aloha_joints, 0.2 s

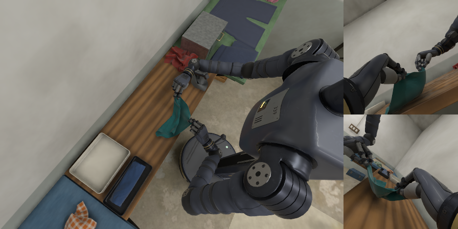R joints 18 26 -29 75 119 -71 -98, 460 -64 98, 1 74 -67, 1 67 74, 0, tips 13 42 125, 25 46 124, 6 51 127, -10 43 56, -22 42 51. L joints 17 26 -105 90 -103 -95 119, 320 21 91, 93 -26 -24, -23 6 -97, 0, tips 14 -41 125, 25 -48 125, 5 -50 127, -10 -41 57, -22 -41 51. Torso joints 796. Base. Camera 308 346 876, 14 -35 -92, -85 -51 7
[0.292, 0.456, -1.835, 1.573, -1.792, -1.657, 2.082, 0.00, 0.014, -0.041, 0.125, 0.025, -0.048, 0.125, 0.005, -0.050, 0.127, -0.010, -0.041, 0.057, -0.022, -0.041, 0.051, 0.317, 0.457, -0.503, 1.311, 2.076, -1.235, -1.703, 0.00, 0.013, 0.042, 0.125, 0.025, 0.046, 0.124, 0.006, 0.051, 0.127, -0.010, 0.043, 0.056, -0.022, 0.042, 0.051, 0.796, 0.000, 0.000, 0.000]

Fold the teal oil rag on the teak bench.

[0.281, 0.467, -1.802, 1.692, -1.771, -1.650, 1.961, 0.00, 0.017, -0.067, 0.115, 0.020, -0.037, 0.121, 0.005, -0.036, 0.119, -0.011, -0.042, 0.056, -0.021, -0.041, 0.051, 0.335, 0.456, -0.504, 1.377, 2.055, -1.187, -1.620, 0.00, 0.017, 0.066, 0.115, 0.020, 0.038, 0.120, 0.005, 0.037, 0.119, -0.010, 0.043, 0.056, -0.021, 0.041, 0.051, 0.796, 0.000, 0.000, 0.000]
